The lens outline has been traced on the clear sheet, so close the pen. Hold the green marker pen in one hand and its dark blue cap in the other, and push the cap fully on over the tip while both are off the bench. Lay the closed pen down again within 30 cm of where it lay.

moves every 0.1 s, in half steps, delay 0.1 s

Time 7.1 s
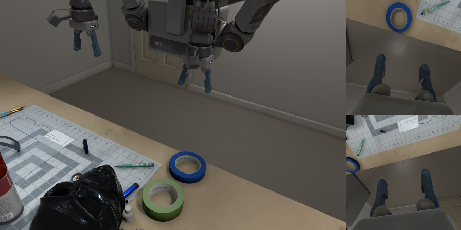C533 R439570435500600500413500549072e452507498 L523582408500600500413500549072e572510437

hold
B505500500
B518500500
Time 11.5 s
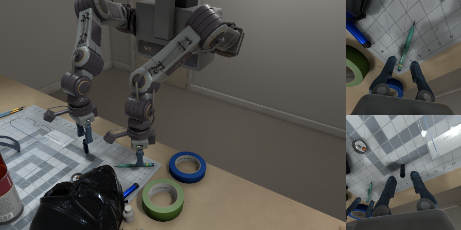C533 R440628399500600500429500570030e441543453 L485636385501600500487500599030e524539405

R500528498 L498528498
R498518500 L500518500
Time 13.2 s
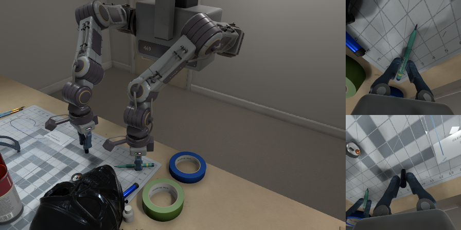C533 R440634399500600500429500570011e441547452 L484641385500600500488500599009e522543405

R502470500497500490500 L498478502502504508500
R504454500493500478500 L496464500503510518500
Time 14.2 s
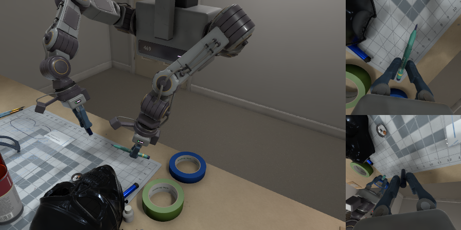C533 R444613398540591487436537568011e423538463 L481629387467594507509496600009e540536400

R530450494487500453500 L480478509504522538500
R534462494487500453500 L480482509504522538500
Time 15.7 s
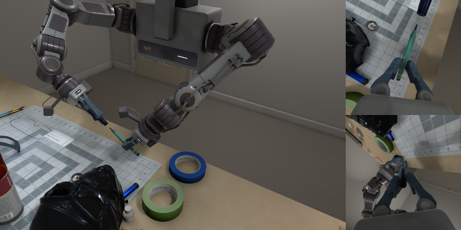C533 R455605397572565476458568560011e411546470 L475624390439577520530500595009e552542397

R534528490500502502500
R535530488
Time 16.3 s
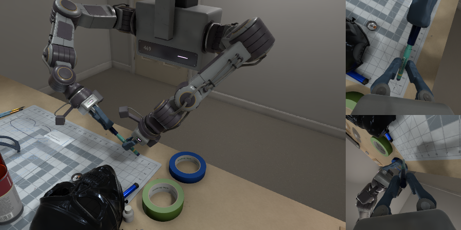C533 R463611394571566476458567561011e414550466 L475624390439577520530500595009e552542397

R520516495
R518514495
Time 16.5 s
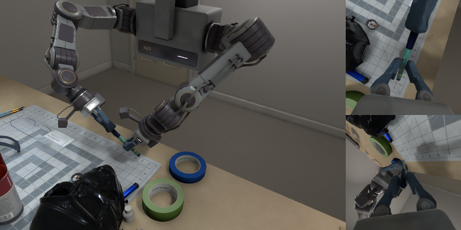C533 R464613393571566475458567561011e415551465 L476625390439577519530500595009e552542397

hold
R512508497
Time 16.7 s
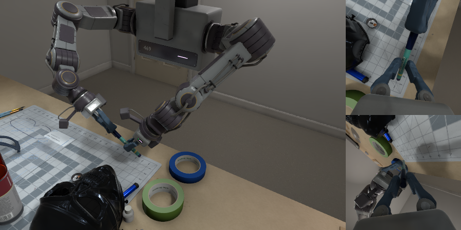C533 R465613393571566475458567561011e416551464 L476625389440577519530499595009e553542397

R504502502
R498496504
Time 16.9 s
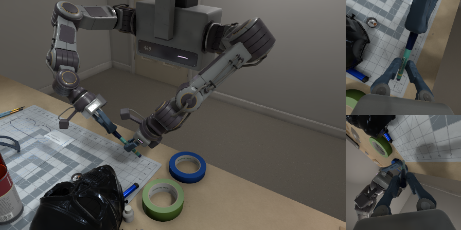C533 R465613393571566475458567561011e416551464 L476625389440577519530499596009e553542397

R492492504
R490490505
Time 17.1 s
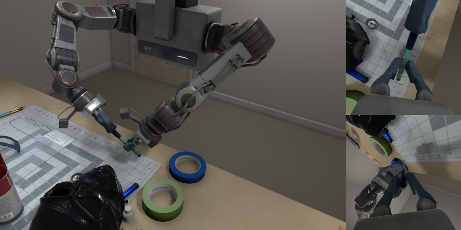C533 R464613393571566475458568561011e415551464 L476625390439577519530500595009e553542397

hold
hold
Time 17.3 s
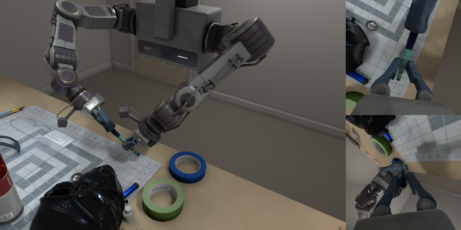C533 R463612394571566475458568561011e415551465 L475624390439576520530500595009e553542397

hold
R498498502500500500516
hold
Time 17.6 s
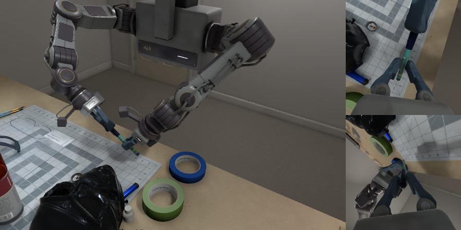C533 R463612394571566475458568561011e415550465 L475624390438576520530500595009e552542397

hold
hold
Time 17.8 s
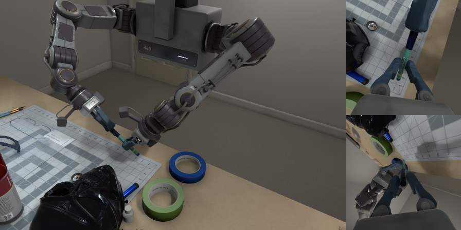C533 R463612394571566475458568561021e415550465 L475624390439577519530500595009e552542397

hold
hold
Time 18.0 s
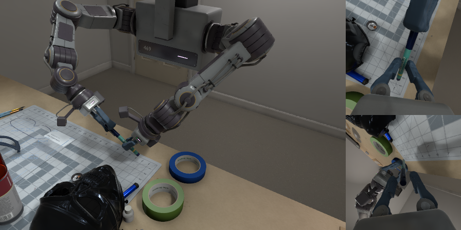C533 R463612394571566475458568561027e415550465 L475624390439577519530500595009e552542397

R498498500 L500502500
R488488505 L506506498500498498500
R474476507 L512510495500496494500
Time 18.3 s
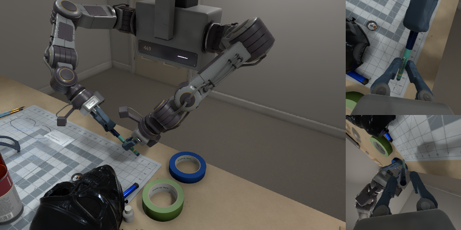C533 R463612394571566475458568561027e415550465 L475624390439577519530500595009e552542397

R463466514 L518516493499490482500
R459460516 L520520491496484470500
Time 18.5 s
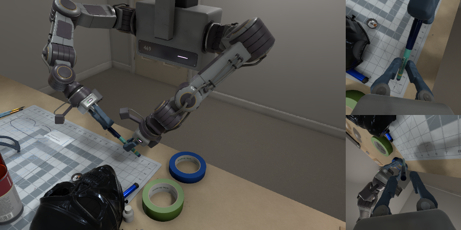C533 R461610395571566475458568561027e414549466 L476625389440578519529499596009e552542397

R459460516 L521522489496478462500e464478510
R461460516 L521522489496476458500e456482510
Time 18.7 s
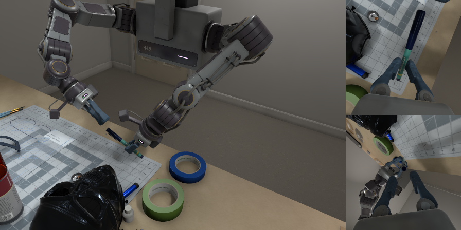C533 R458606396571566475458568561027e412547468 L478627389446583516524498597009e551540397

R463464514 L523522489496476456500
R467466514 L521522489496476456500
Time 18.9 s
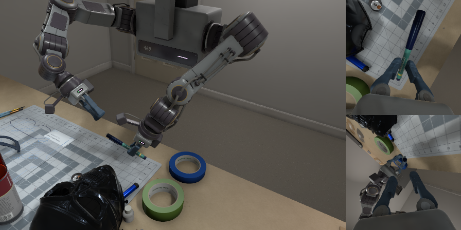C533 R454603397571566475458568561027e411545471 L480629388454588511517496598009e548539398

R471470514 L517524489496474454500
R477474513 L516528491496474454500
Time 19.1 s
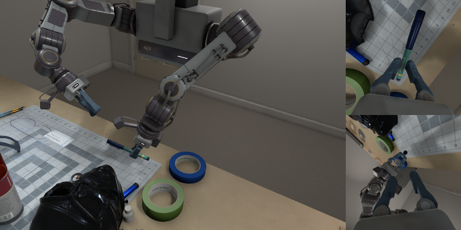C533 R452601398571566475458568561027e409544472 L481630387465593508510496599009e544538399

R481478511 L514532493496474454500
R484482507 L514534493494476456500
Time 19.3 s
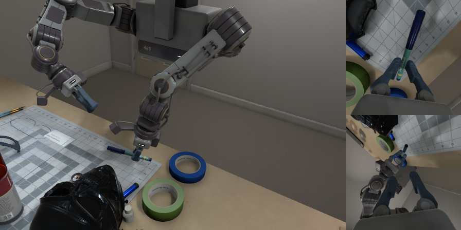C533 R450599400571566475458568561027e409542474 L483633386476597505503496600009e538537400

R488488505 L512534495494478460500
R492492502 L508532498496480464500
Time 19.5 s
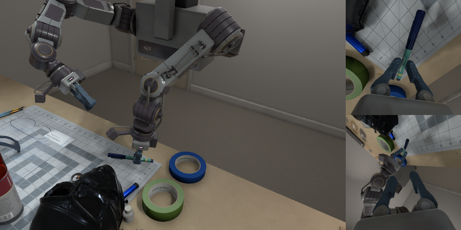C533 R448597400571566475458568561027e408541475 L484636385490599502494498600009e529539403

L504530500497486476500
L502528500
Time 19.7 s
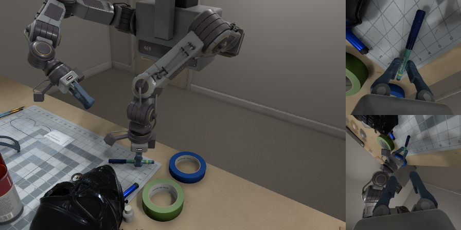C533 R448596400571566475458568561027e408541476 L484638385499600501489499599009e525541404

L502520500
L500512500500498498517
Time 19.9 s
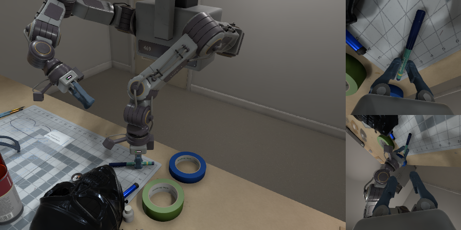C533 R448596400571566475458568561027e408541476 L485640385500600500488500599009e524542405

hold
hold
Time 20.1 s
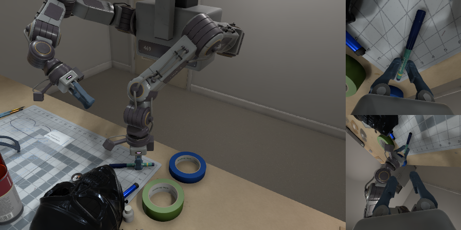C533 R448596400571566475458568561027e408541476 L485641385501600500488500599009e523543405

hold
hold
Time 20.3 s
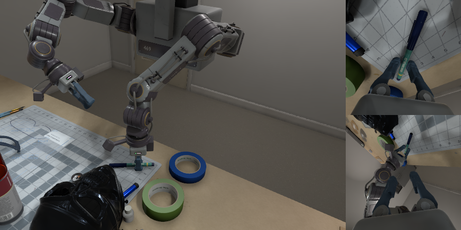C533 R448596400571566475458568561027e408541476 L484641386501600501487500599017e523543405

R500500500
L502498498
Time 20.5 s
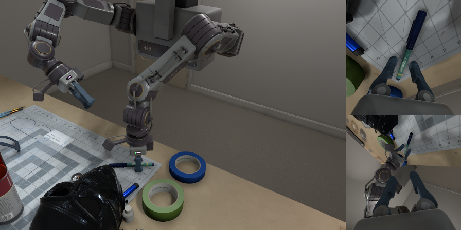C533 R448596400571566475458568561027e408541476 L484641386501600500487500599025e523543405

L502478498
L504450500
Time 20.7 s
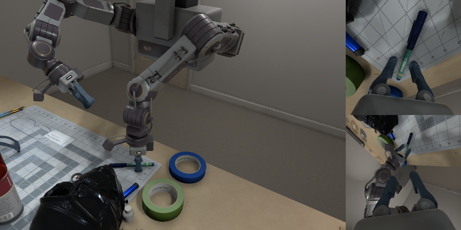C533 R448596400571566475458568561027e408541476 L484641385501600500487500599026e523543405

L508414500
L514390501
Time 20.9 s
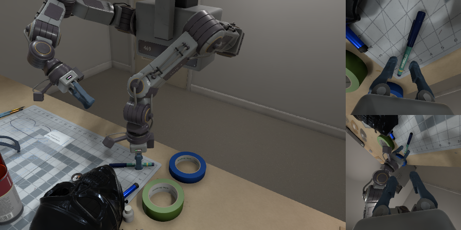C533 R448596400571566475458568561027e408541476 L485637385501600500487500599026e523541405

L518390503
L520404503
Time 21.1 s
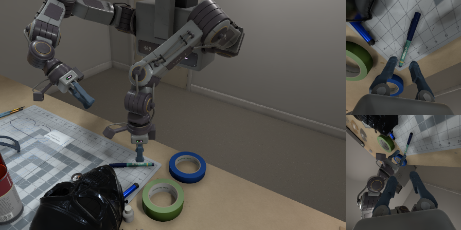C533 R448596400571566475458568561027e408541476 L486628385501600500487500599026e526535406

L514436503
hold
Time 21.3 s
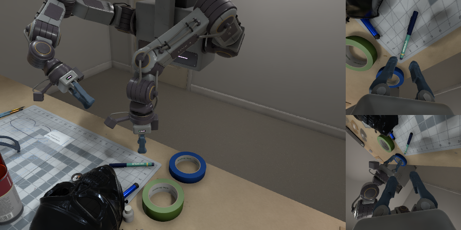C533 R448596400571566475458568561027e408541476 L487620386501600500487500599026e529529408

hold
L502496500
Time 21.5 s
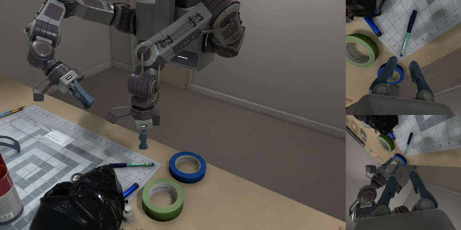C533 R448596400571566475458568561027e408541476 L488618386501600500487500599026e531526409

hold
hold
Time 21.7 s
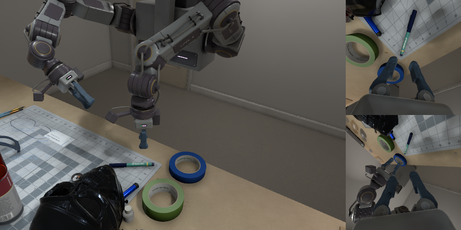C533 R448596400571566475458568561027e408541476 L488617386501600500487500599026e531526409

L500500500
hold
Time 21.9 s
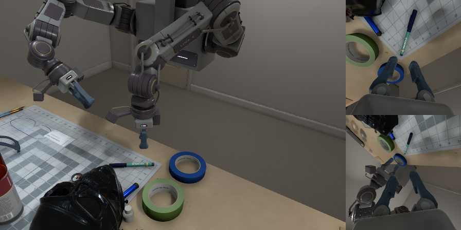C533 R448596400571566475458568561027e408541476 L488617386501600500487500599026e531526409

hold
hold
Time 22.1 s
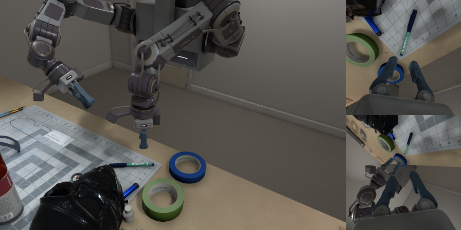C533 R448596400571566475458568561027e408541476 L488617386501600500487500599026e531526409

hold
hold
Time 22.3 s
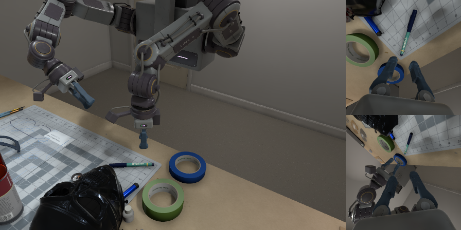C533 R448596400571566475458568561027e408541476 L488617386501600501487500599026e531526409

done
